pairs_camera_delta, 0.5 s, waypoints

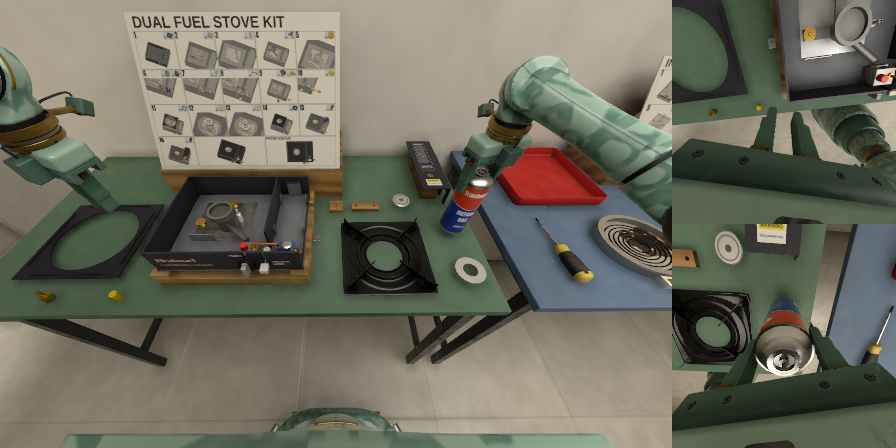R 325 -95 556, 0 64 77, 96 -23 18, 66. L -420 -40 429, 0 65 76, 94 26 -22, 20. Base. Head 0 50. Camera 545, 0 -64 -77

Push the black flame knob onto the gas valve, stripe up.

R: position x=+7 y=-5 z=+6 rotation rx=-0.2 ry=+24.3 rz=+29.0 grip=-10 | L: position x=+0 y=+0 z=+0 | base forward=+0 left=+0 turn_left=+0.0
